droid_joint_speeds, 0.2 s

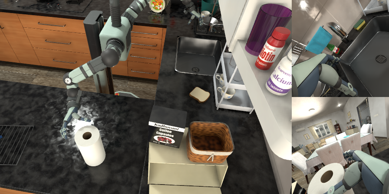R joints 150 50 -123 104 -72 46 67, 56 -764 193, 76 -55 -34, -59 -81 0, 81, tips 13 -24 95, 18 103 96, 3 103 97, -11 103 93. L joints 142 42 39 80 51 -18 -51, 599 347 182, 0 0 -100, -100 0 0, 81, tips 13 10 103, 18 -89 104, 3 -89 105, -11 -90 102. Torso joints 669. Camera 425 -1215 995, -9 66 -75, 99 15 2

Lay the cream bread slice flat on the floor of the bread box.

[-0.02, -0.25, -0.24, -0.07, -0.01, -0.27, 0.30, 0.00, 0.000, 0.000, 0.000, 0.000, 0.000, 0.000, 0.000, 0.000, 0.000, 0.000, 0.000, 0.000, 0.00, 0.00, 0.00, 0.01, 0.00, 0.00, 0.00, 0.00, 0.000, 0.000, 0.000, 0.000, 0.000, 0.000, 0.000, 0.000, 0.000, 0.000, 0.000, 0.000, 0.000]
